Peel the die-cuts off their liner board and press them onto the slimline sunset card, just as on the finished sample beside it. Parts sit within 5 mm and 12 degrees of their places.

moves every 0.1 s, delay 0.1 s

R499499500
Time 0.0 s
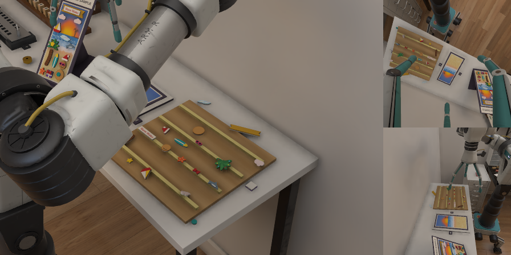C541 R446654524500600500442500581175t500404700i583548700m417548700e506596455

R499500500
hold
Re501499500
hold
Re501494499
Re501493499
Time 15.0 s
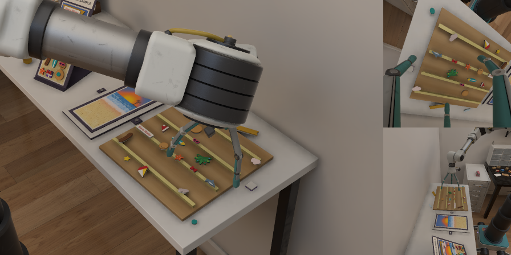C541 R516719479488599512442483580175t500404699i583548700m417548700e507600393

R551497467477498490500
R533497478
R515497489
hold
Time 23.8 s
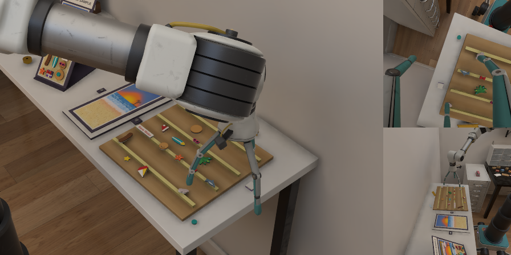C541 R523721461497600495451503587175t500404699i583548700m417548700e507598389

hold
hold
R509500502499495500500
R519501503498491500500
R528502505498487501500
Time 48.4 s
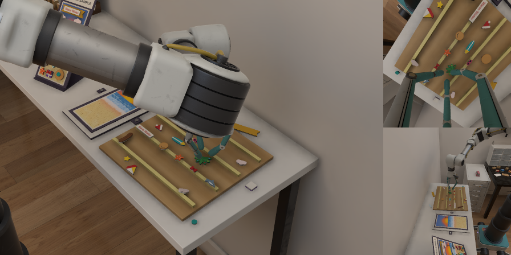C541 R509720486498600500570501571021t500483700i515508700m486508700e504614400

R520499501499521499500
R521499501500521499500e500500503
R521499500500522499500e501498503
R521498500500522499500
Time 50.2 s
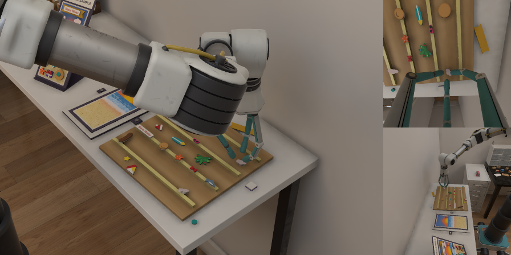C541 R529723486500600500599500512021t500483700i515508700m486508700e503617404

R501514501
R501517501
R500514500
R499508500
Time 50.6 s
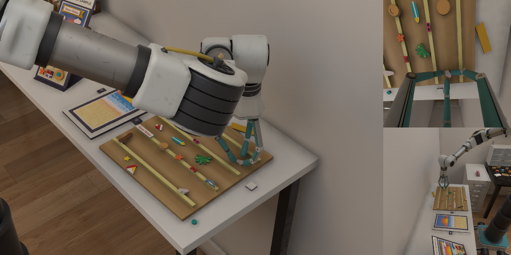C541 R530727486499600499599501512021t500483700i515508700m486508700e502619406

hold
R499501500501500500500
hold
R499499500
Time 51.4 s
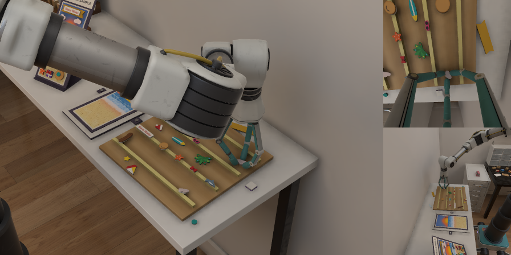C541 R530728486499600500599500512013t500488700i512507700m489506700e502620406

Rt500501500i499500500m501499500
Rt500505498i493496497m505497498
Rt500507497i489493495m509496496
Rt500507497i490494496m508495496
hold
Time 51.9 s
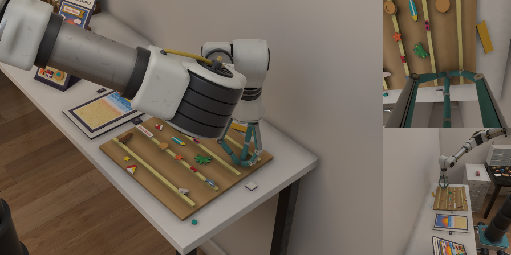C541 R530728486500600500599500512004t500493698i509505698m493503698e502619406

Ri492496497m507497497
Rt500505498i491495497m508497497
hold
R498500500
R498498500
R498494500
R496488503500497500500
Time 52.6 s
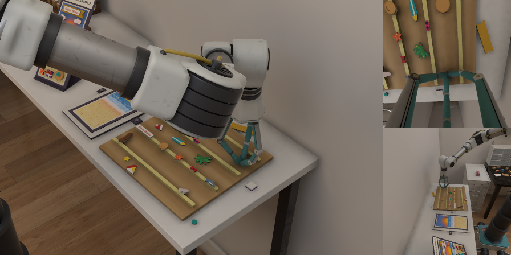C541 R530728486500600500599500512003t500494698i510505699m493502698e502619406

R492483507500492500500
R484482517500481500500e504490509
R472484529500467500500e504491519
R463488539499456500500
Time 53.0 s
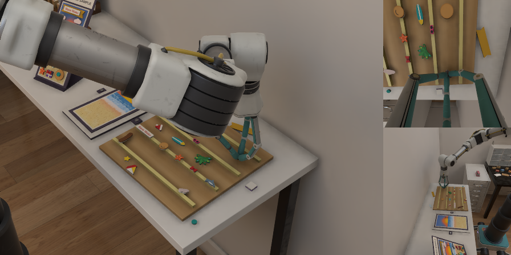C541 R527724489499600500597500524003t500494698i510505699m494502697e503617408

R457491546500448500500
R454494548500445500500
R453496549500443500500e496498542
R453498549500443499500e494497545
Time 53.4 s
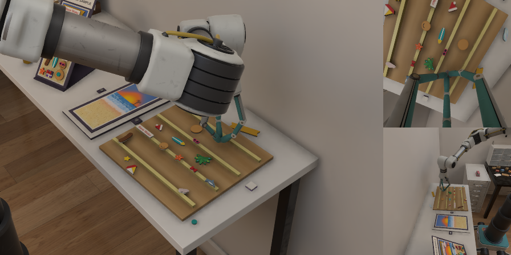C541 R514721503499600500570500572003t500494698i510505699m494502697e502616420

R453498549500442499500e492496547
R453498549500442500500e489498548
R453499548500442500500e487497549
R453499548500443500500e484498549
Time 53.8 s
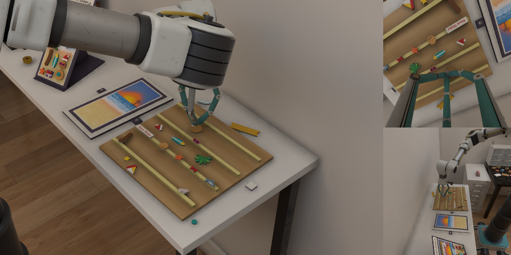C541 R500721519500600500513500599003t500494698i510505699m494502697e499615435

R453498549500443500500e481497550
R453499549500443500500e478496551
R453500549500442500500e475496551
R454501548500443500500e472496549
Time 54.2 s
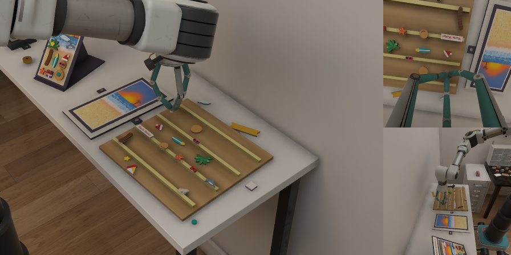C541 R485721534500600500452500588003t500494698i510505699m494502697e493614452

R455502548501444500500
R460504541500451500500
R469505532500462500500
R479505520500475500500
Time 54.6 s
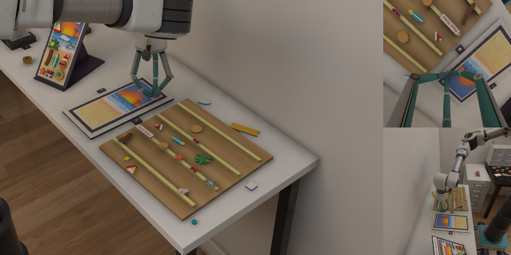C541 R472722549500600500411500546003t500494698i510505699m494502697e483614466

R489503510
R495501504
hold
hold
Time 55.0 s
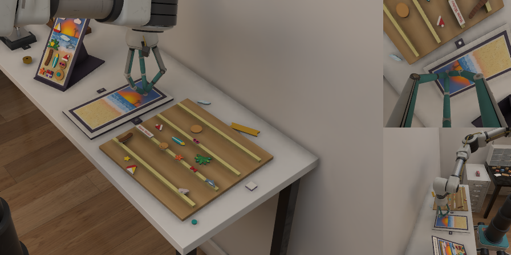C541 R468724553500600500405500531003t500494698i510505699m494502697e480615469

hold
R499502501500500499500
R500504501500499498500
R500507502
R500507502500499498500
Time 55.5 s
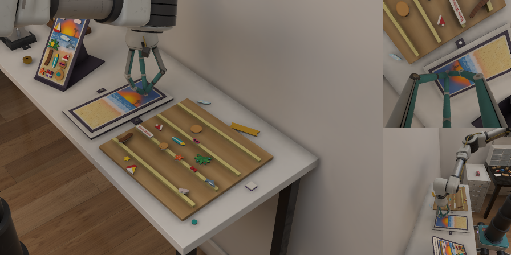C541 R468725553501600500405501531003t500494698i510505699m494502697e480616469

R500507501
R499506501
R499504500
R499502500m506498498
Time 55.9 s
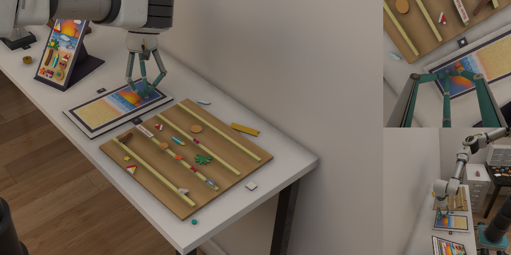C541 R469727553502600500405502530003t500494698i510505699m494502697e478617470

R499501500t500501500i494497498m503500499
Rt500495501i499500500m497503501
Rt500491502i503502501m493505502
Rt500490502i504503501m493505502
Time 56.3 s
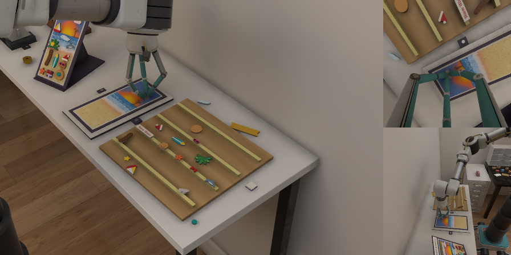C541 R469728553502600500405502530005t500492698i509505699m493504698e478617470

Rt500494501i505504501
Rt500498500i503502500
Ri501500500
hold
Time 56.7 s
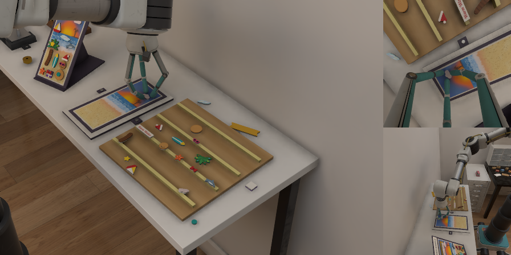C541 R469728553502600500405502530019t500484700i514508700m487508700e478617470

R499496500
R499494500
R499490500
R499489500
R499491500
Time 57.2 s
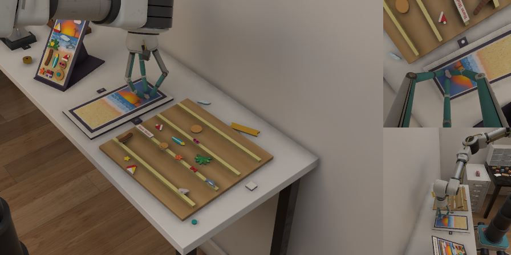C541 R469726553502600500405502530019t500484700i514508700m487508700e479616470

hold
R498497500
hold
hold
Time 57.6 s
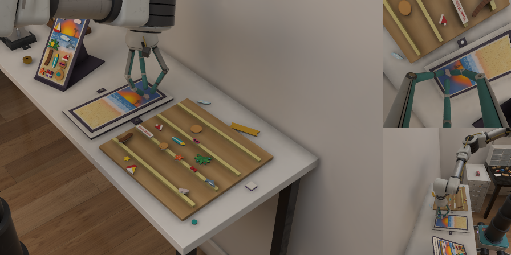C541 R469725553502600500405502530019t500484700i514508700m487508700e479615469

hold
R495500501504500504500t500497500i503502500m497502500
R491500501507500508500e511502486
R489500501509500510500t500497500m497502500
R488500501509500510500
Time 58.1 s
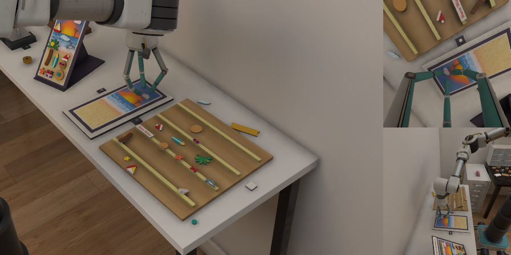C541 R467725554496600505405495530025t500481700i517509700m484509700e482616466

R491502501507500507500
R494505501
R497505501502500502500
R498504500
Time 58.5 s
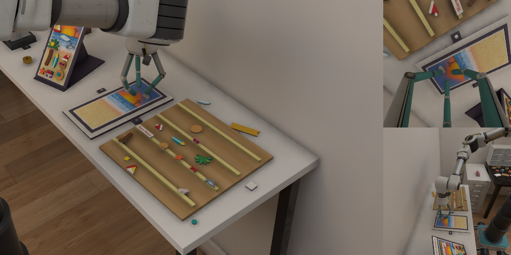C541 R464726555490599511405487529026t500481700i517510700m483510700e484618463

R499502500
R499501500
hold
hold
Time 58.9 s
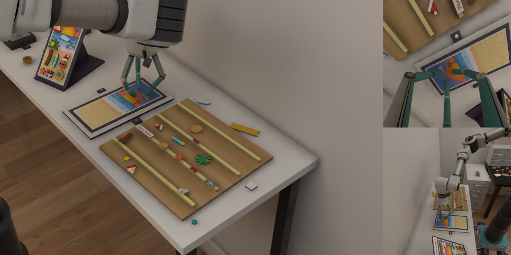C541 R464727555489599512405486529026t500481699i517510700m483510700e484618462

hold
R498500500
R498501500
hold
hold
R499502500
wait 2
R498501500
hold
Rt500498501
hold
R498500500
R498497500t500498501
R499496503
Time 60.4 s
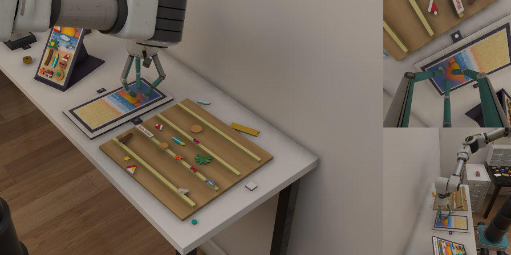C541 R464727555490599512405487529026t500481700i517510700m483510700e483618463

R501496508
R502497510
R502500508t500501500
R500503504
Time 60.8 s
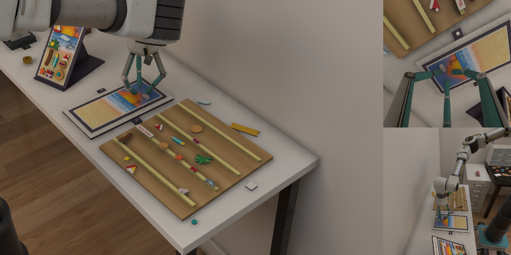C541 R465726557489599512405486529027t500480700i517510700m483510700e482618464

R499504501t500501499
hold
R499501499
R498500498
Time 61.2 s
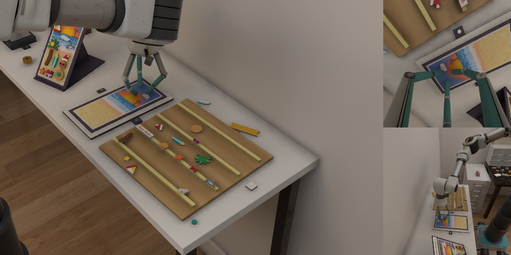C541 R465727557489599512405486529026t500481699i517510700m483510700e481619465

R498499497
R498499497
hold
R499496500
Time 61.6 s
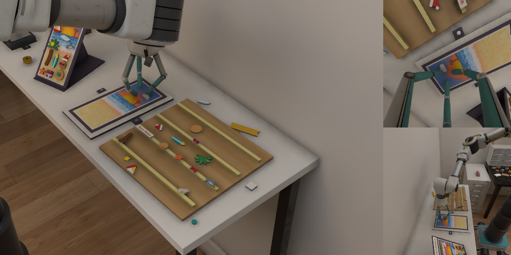C541 R465727557489599512405486529026t500481699i517510700m483510700e482619464

R499491503
R501489501498500498500
R504491497494500493500
R506495493491500490500
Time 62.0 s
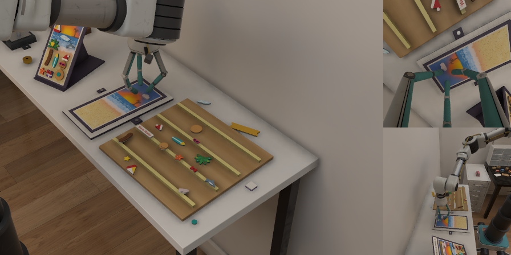C541 R466725556491599510405489530026t500481699i517510700m483510700e482617465

R507497492490500489500
R506498493492500491500
R503498495
hold
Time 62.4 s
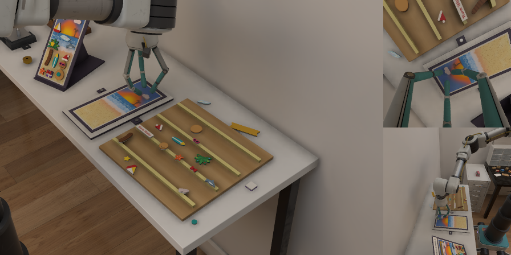C541 R469725554501600501405501530026t500481699i517510700m483510700e480616469

hold
hold
hold
R506495497500499499500t500497500i502502500m497501500
R516492492500497500500t500495501i504502500m496502500e511491493
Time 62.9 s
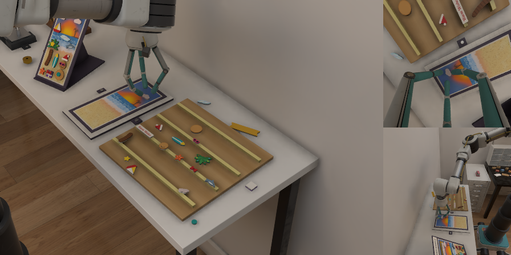C541 R469724553502600500405502530027t500480699i517510700m483510700e480615469

R535490483500495500500t500496500e521488484
R553491474499492501500t500498500e526487476
R566493467499491501500e529488470
R573494464499490501500
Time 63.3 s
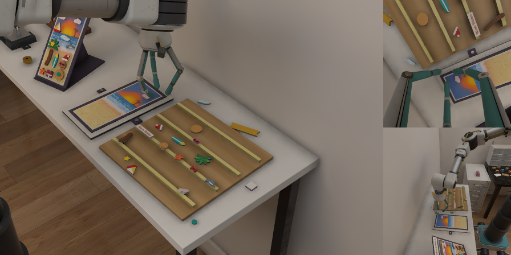C541 R483722546502600500403502523035t500476699i521512700m479512700e487611462

R575496463499489501500
R575498463499489500500
R576499463499489500500
R575500463499489500500e511499480
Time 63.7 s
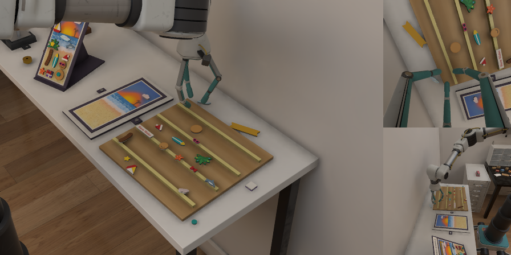C541 R508721535501600499401501511035t500476699i521512700m479512700e495609452

R574502463499489501500e507500486
R570503465500489501500e504502493
R557505472500491500500
R541506480
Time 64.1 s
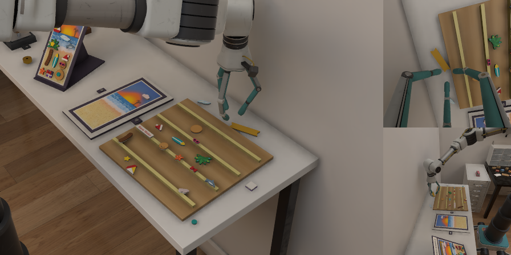C541 R531723523500600499400500499035t500476699i521512700m479512700e497609448

R522505488500496499500
hold
hold
hold
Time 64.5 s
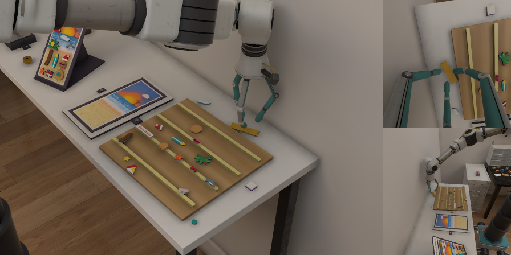C541 R537724521500600499400500496035t500476699i521512700m479512700e496611448

hold
hold
R500509500
R501517500501500500500
R501520500
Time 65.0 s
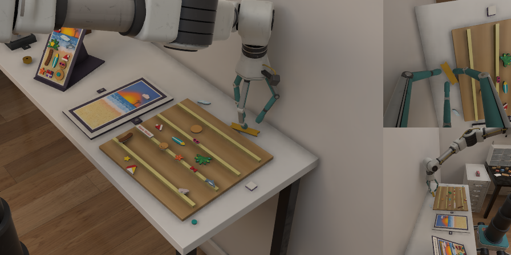C541 R537727520500600499400500496035t500476699i521512700m479512700e495613450

R500515500
R500509500
hold
hold
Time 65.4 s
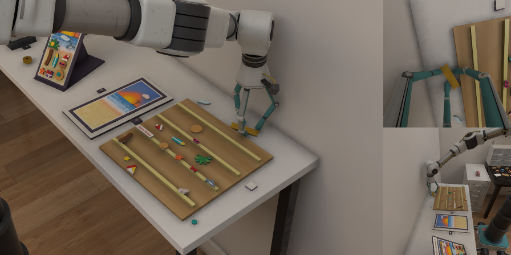C541 R537731520501600500400501496034t500477699i521511700m479512700e493616451

R499499500t500498500
Rt500502500i497499500m503499500
Rt500504500i495498500m504497500
hold
Rt500504500i496497500m504497500
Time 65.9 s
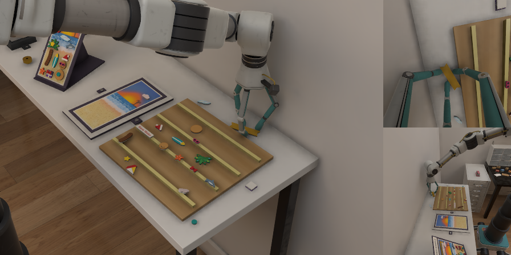C541 R538731520501600500400501496029t500480699i518511700m482510700e492616451

Rt500505500i500499500m505498500
Rm505498500
Rt500505500m505498500
Rt500505500m506497500
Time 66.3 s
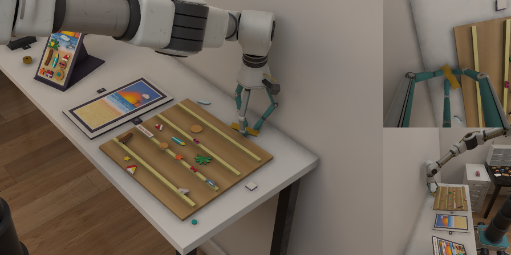C541 R538731521500600500400500496024t500484700i519511700m485508700e492616452

Rt500506500
Rt500506499m506497499
Rt500507499m507497499
Rt500507499m507497499
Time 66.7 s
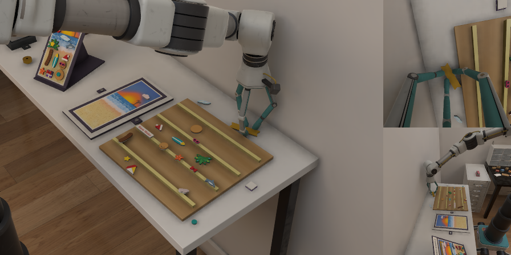C541 R538731521500600500400500496020t500487700i520511700m488505700e492616452

Rm507498499
Rt500507499m507498499
Rt500507499m507498499
Rt500507499
Rt500504498i496498498m505499498
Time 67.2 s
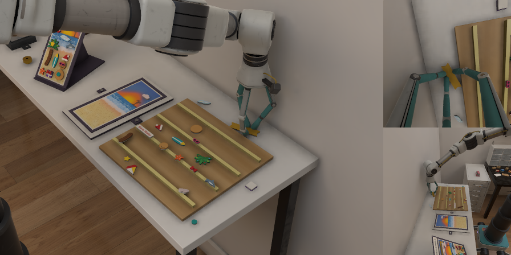C541 R538731521501600500400501496012t500491700i518511699m493501700e492615452

Rt500508497i491495497m509497496
Rt500509496i489494496m511496495
Rm511496496
Rt500510496i490494497m512496495
Rt500511496i488493497m513496495
Rt500512495i487492496m514495494
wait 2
R496498497
R496495497
R497490497
